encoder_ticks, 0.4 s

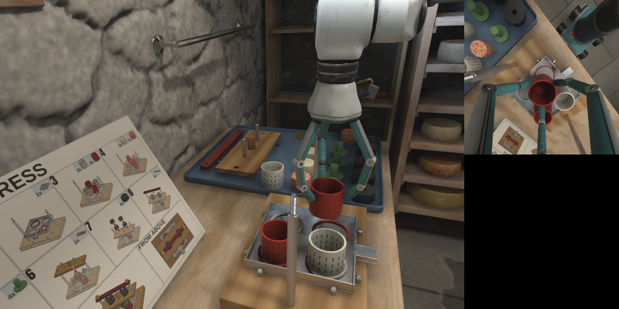R joints 90 38 -97 130 84 -85 -12, 437 -57 136, 0 0 -100, -26 97 0, 54, tips 0 -32 199, 30 18 199, -29 17 199. Torso joints 384. Base. Camera 432 450 453, 31 -85 -43, -95 -31 -6
3072,2476,949,3528,3005,1078,1910,54,0,-32,199,30,18,199,-29,17,199,384,0,0,2048

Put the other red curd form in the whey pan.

3031,2481,918,3544,2943,1099,1916,39,0,-19,197,12,7,194,-10,7,194,384,0,0,2048
